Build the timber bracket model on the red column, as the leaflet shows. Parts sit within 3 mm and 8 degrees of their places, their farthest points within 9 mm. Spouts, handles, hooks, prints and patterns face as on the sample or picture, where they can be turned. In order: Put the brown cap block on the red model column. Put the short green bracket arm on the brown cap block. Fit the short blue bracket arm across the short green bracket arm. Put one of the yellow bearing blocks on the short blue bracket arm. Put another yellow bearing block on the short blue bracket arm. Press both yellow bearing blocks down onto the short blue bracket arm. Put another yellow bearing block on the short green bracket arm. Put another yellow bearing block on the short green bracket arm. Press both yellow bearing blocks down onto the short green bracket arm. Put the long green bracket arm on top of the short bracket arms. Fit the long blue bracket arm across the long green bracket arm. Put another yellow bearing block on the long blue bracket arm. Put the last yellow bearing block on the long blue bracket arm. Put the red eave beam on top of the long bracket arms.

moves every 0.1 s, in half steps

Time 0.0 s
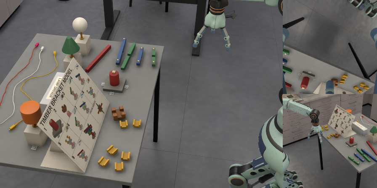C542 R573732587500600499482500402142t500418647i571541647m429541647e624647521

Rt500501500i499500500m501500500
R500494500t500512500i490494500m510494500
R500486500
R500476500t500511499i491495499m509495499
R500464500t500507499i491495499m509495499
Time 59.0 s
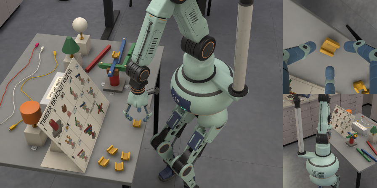C542 R491790529500600500489500401055t500464647i531518646m469518646e525654562

R496512498
R493528497500498500500
R491542496
R493548497
R496540498499500502500
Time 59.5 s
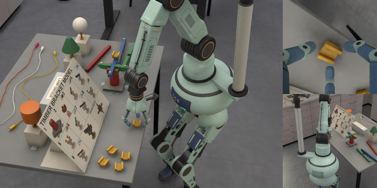C542 R490800528500600500490500401055t500464647i531518646m469518646e519659556

R500526500
hold
R500502500
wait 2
Rt500512500i490494500m510494500
hold
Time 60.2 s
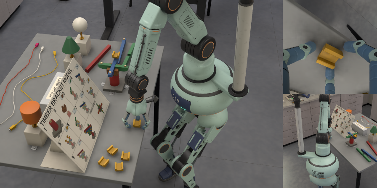C542 R490802528500600500490500401052t500467647i530517646m471517646e517660555

Rt500511500i490494500m510494500
Rt500503499i496498499m504498499
Rt500505498i493496497m507496497
Rt500506497i491496496m509495496
Rm508496496
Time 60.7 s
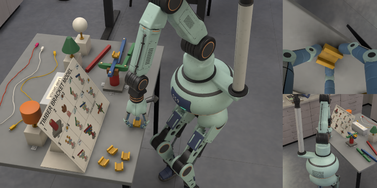C542 R490802528500600500490500401035t500476646i523512646m477512646e517660555

hold
hold
R500488500
R499474502
R497462507
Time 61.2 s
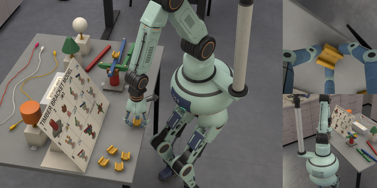C542 R490799528500600500490500401034t500476646i523513646m477512646e518659556

R491456518
R477450540500502500500
R463446563500504500500
R452442580500504500500
R445438592500504500500
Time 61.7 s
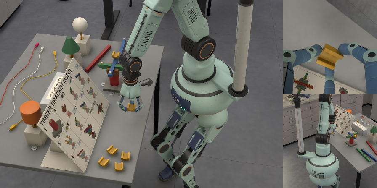C542 R482785541500600499488499401034t500476646i523513646m477512646e526652568

R443438596502504501500
R443438596502504501500
R441440595502504501500
R441440595502506501500
R446448588m508498497
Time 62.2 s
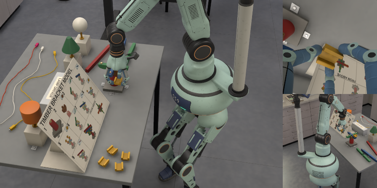C542 R466768566499600498484498401034t500476646i523513646m477512646e531648578

R455458579502504501500
R464474561
R474488543502502501500
R484504524
R492514508
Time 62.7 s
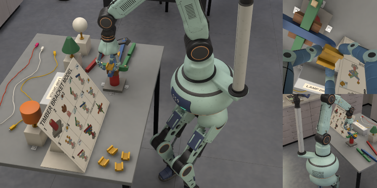C542 R458763581499600498481498402034t500476646i523513646m478513646e529648581

hold
hold
hold
R502510501
R502518501499502497500
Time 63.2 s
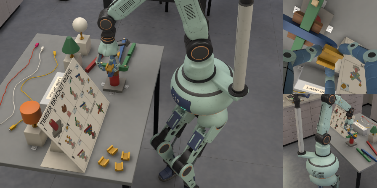C542 R458765581499600499481499402034t500476646i523513646m478513646e527649581

R500518500
R500514500
R500508500
hold
Rt500504499i491497497m508496498
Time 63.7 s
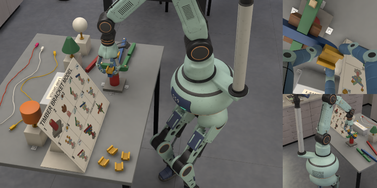C542 R458768581500600498481498402034t500477646i523513646m478513646e525650581

hold
Rt500503499i493497497m506497498
Rt500501499i498499499m502499499
Rt500499500i501500500m499501500
Rt500497500i503501500m497502500
Rt500495500i504502500m496502500
Rt500491500i506504500m493504500
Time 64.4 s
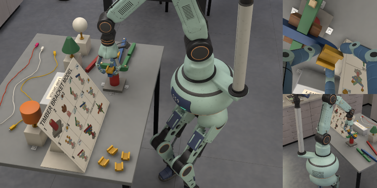C542 R458768581500600498481498402042t500473646i526515646m474515646e525650581

Ri504503500m496502500
hold
Rt500498500
Rt500499500
Rt500500501
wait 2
R500490500
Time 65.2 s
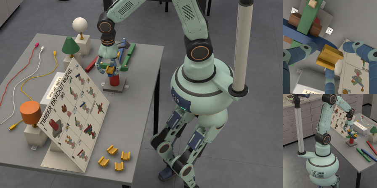C542 R458767581500600498481498402052t500466647i530517646m471517646e525650581

R500478500
R502462501
R501452503500504500500t500494500i505503500m495503500
R503452503500514500500t500482500i515509500m484509500
R508460508500526500500t500471500i525515500m475514500
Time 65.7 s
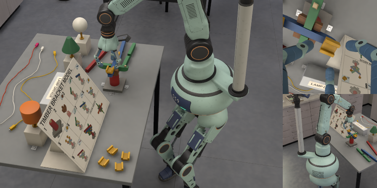C542 R458757582500600498473498404072t500455647i538522647m462522647e531648581

R510474513500540500500t500476500m478512500
R512488513501550498500
R513498516501556498500
R515506517501558498500i502501500
R515512517500560500500
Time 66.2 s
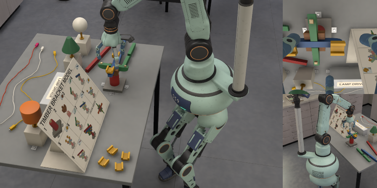C542 R462755586500600499431499428111t500436647i555532647m445532646e536646581

R515512517500560500500
R514512519501560498500
R514512519501560498500
R513512516500560500500
R515512517500558500500
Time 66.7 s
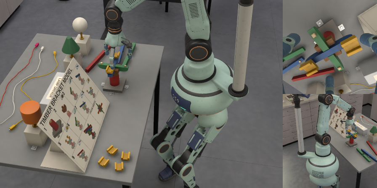C542 R466758591500600499403500477112t500436647i556532647m444532646e537646582

R513510516500554500500
R512510513500548500500
R511508511500538500500
R508506508500528500500
R504504506501520498500
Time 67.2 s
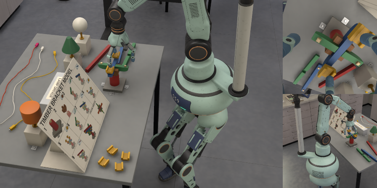C542 R468760594500600500401500514112t500436647i556532647m444532646e538646582

R503504503501514498500
hold
R502500501500502500500
hold
hold
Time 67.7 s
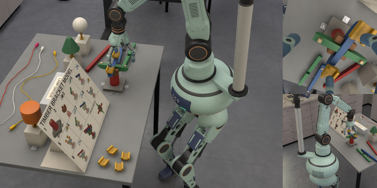C542 R469761594500600500402500519112t500436647i556532647m444532646e537646582

R499506502
R499514502502500501500
R499516502
R498514499
R498512499
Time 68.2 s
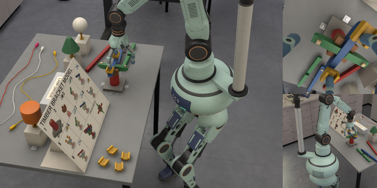C542 R468764594500600501402500519112t500436647i556532647m444532646e535646582

R500510500
R502508501
R502512501m500501500
R500514500
R500516500499502497500m500501501
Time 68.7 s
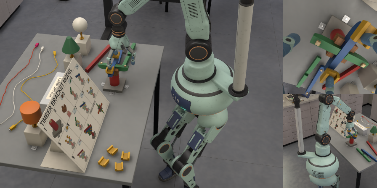C542 R468765594498600501402498519113t500436647i557533646m444532646e535646582

R502520501
R502522501i498499501
R502522501
R502524501i496498502m502500502
R500526500i495498502m503499502
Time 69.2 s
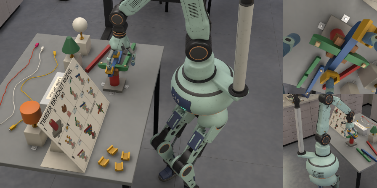C542 R468765594497600501402497519118t500436647i559533646m440534646e535646582

R500526500i494498502m505498502
Ri493497502m508497502
Rm510496503
Ri491497502m512495503
Ri491496502m513494503
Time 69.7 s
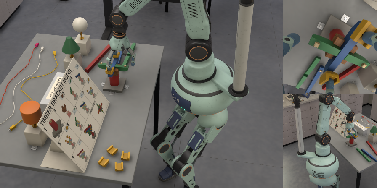C542 R468766594496600501402496519120t500436647i559533646m438536645e535646582

Ri490496503m515493503
Ri490496503m516492503
Ri489496503m517491503
R503522499i489496502m518491503
R503526499i488496502m519490503
R503528499m521490503
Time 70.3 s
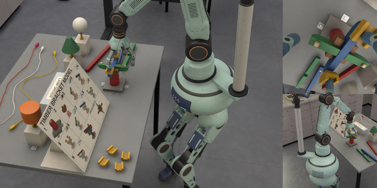C542 R468766595496600501402496519119t500436647i558533646m438535645e535646582

Ri487496502m522489503
R503528499m523489503
Ri486496502m524488503
Rm525488503
Ri485496502m526488503
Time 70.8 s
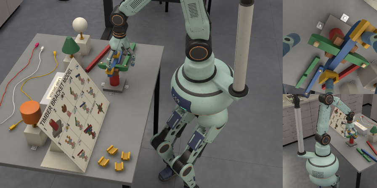C542 R468766595495600501402495519118t500436647i559532646m439534645e535646582

Rt500502500i489496501m517492502
R503528497i493498501m510496502
Rm508497501
R503528497t500501500i494498501
Rt500501500m509496502
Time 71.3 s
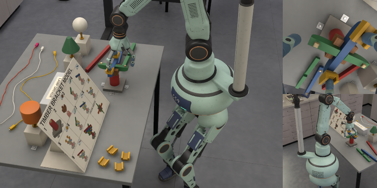C542 R468766594496600501402495519118t500438647i558533645m438535644e535646582

hold
Ri491495502m512494503
Rt500511500i478488501m524487503
Rt500522499i465480498m538479500
Rt500527497i457476494m547474496
Rt500520497
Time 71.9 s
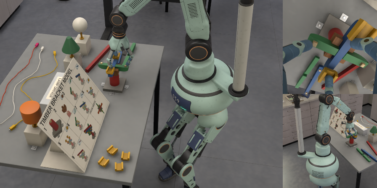C542 R468767595496600502402496520065t500462645i530518643m457524645e535646582

Rt500481501i512508502m502501502
Ri534519505m478514503
Rt500472501i541523502m468518502
Rt500491499i540520497m467517499
Rt500499499i540518494m464516497
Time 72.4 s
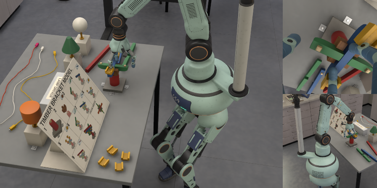C542 R469769594499600500402499519081t500437647i533528647m470526646e532647582

Rt500502500i543517493m460517496
Ri546517491m456517494
Ri549517490m453516492
Ri552515488m450515490
Ri554515487m447516488
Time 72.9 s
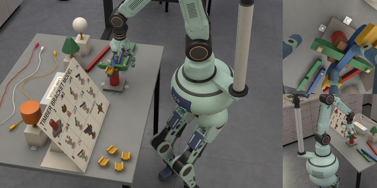C542 R469768594499600500402498520085t500439647i534532646m468530647e533647582

Ri557515485m444516486
Ri558514484m441517484
Ri559513484m440515484
Ri560512484m440514484
Ri560511484m439513484
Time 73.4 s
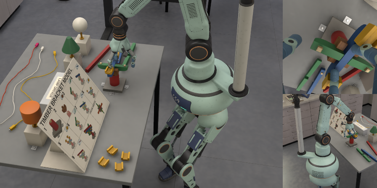C542 R469768594498600500402498520085t500439647i534532646m467531647e533647582

Ri561510484m439512484
Rm438512484
Ri562509483m438511483
Ri562508483m437510483
Ri563507483m437509483
Ri564507483m436509483
Ri564506483m436508483
Ri565506482m435508482
Ri566505482m435507482
Ri566504482m435507482
Ri567503482m434506482
Ri567503481m434505481
Ri567502481
Rm433504481
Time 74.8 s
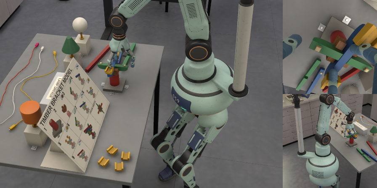C542 R469768594498600501402498519083t500439647i533529646m466528647e533647582

hold
hold
Rm434505480
Rm435506480
hold
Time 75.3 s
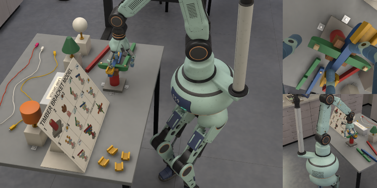C542 R468767594498600501402498519082t500439647i534526646m463523647e533647582

hold
hold
hold
hold
hold
hold
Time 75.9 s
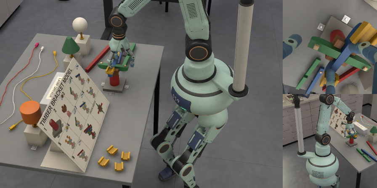C542 R468767594498600501402498519082t500439647i534526646m463523647e533647582

hold
R503516499i567506482
R501516498
R501518498
hold
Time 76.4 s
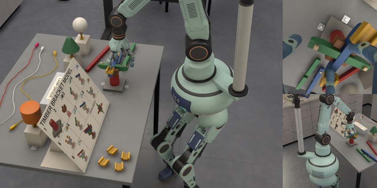C542 R468767594498600501402498519082t500439647i534526646m463523647e533647582

hold
hold
hold
R503514499t500506500i549498493m455500492
R503510499t500516500i511492502m497493501
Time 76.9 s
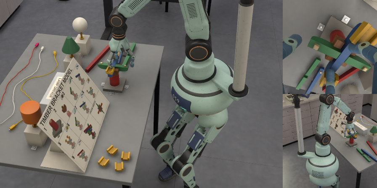C542 R468767594498600501402498520081t500440647i534525646m462522647e533647582

R503506499i502494501m501497500
R503502499t500512500i499496501m504499500
Rt500512500i497497501m505499500
Rt500512500i497497500m505498500
Rt500505500i497498500m505497500
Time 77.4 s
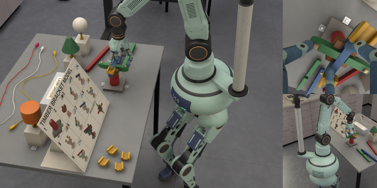C542 R468768594500600500402500519059t500462647i531519647m468519647e533647582

Rt500501500m502499500
Rt500506499i491494498m508495498
Rt500511497i486491495m513492495
Rt500512497i486491495m514492495
R500498500t500498501i505502502m496502502
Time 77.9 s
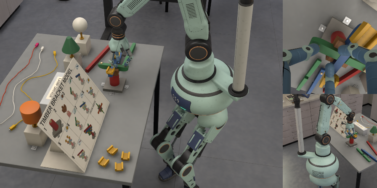C542 R468768594500600500402500520032t500472645i519511643m480511643e533647582

R501494503t500494502
R501484503
R499476502m496503501
R500472500t500499500
R500476500t500501500
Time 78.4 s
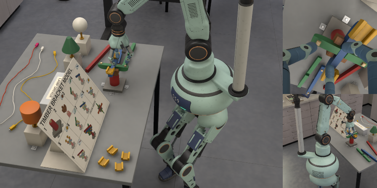C542 R469763594500600500402500520050t500466647i528516647m472516647e536646582

R500486500t500501500
R500494500
hold
hold
R500488500500496500500t500497500i503502500m497501500
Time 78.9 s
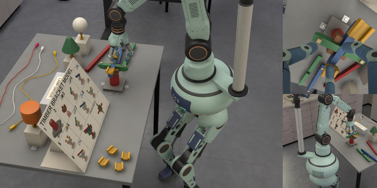C542 R468761594500600500402500520049t500467647i528516647m472517647e537646582

R499474502500492500500
R499466508500478500500
R498464514500462500500
R496474520500448500500
R495490524502436501500
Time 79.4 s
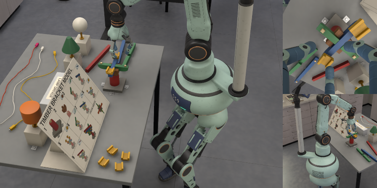C542 R468753597500600500400500492056t500464647i531518647m469518647e541645582

R492500525502432501500
R492506525501430498500
R495510524501430498500
R495510524502430501500
R495508524502428501500
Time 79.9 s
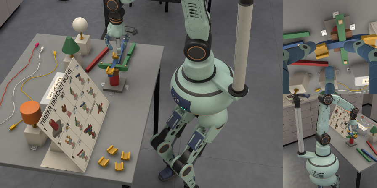C542 R466754604500600500426500432056t500464647i531518647m469518647e538646583

R495508524502430501500
R495508524500432500500
R495508524500436500500
R494506519502444501500
R496504516502456501500
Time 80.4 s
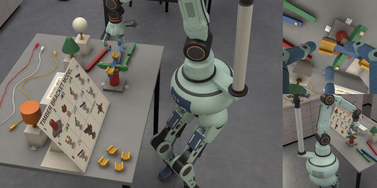C542 R465756610500600500479500402056t500464647i531518647m469518647e534647585

R498504510502472501500
R498504506500482500500
R499502502
hold
hold
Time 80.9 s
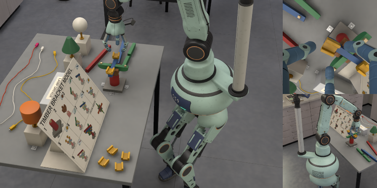C542 R464757611500600500494500400056t500464647i531518647m469518647e533647585

R497512497
R493526495501498498500
R493540495
R494548498
R498540499
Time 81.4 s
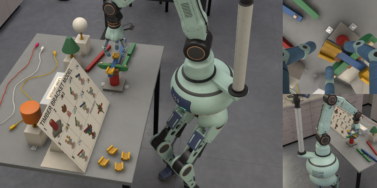C542 R463765610501600500495500400056t500464647i531518647m469518647e527649587

R500524500
hold
hold
R500500500
hold
Rt500506500i494497500m506497500
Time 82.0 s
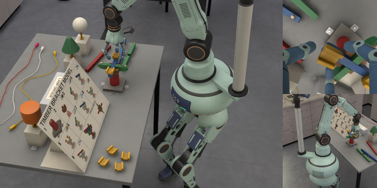C542 R463768610500600500495500400055t500464647i531518647m469518647e525649587

Rt500512500i489494500m511494500
Rt500512500i489494500m511494500
Rt500504499i495497498m505497498
Rt500505498i491495496m509495496
Rt500509496i486492493m514493493
